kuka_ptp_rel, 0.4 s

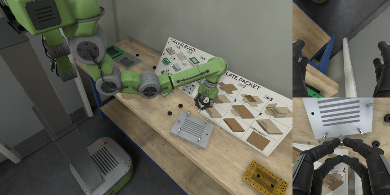R joints 36 14 47 48 126 140 -9, 489 -493 155, 0 1 -100, -16 99 1, 2, tips 18 -8 147, 18 10 147, -18 6 146, -18 -4 146. L joints 80 -4 -2 122 67 -156 -58, 133 489 65, 0 0 -100, -70 71 0, 126, tips 18 74 147, 18 -74 147, -18 -74 147, -18 74 147. Torso joints 819. Base. Camera -157 -712 832, 49 50 -71, 71 -70 0

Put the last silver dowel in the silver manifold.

R: PTP_REL {A1 7.85, A2 9.24, A3 -10.53, A4 -4.37, A5 7.05, A6 -10.21, A7 -0.79}
R: GRIP(0.0)
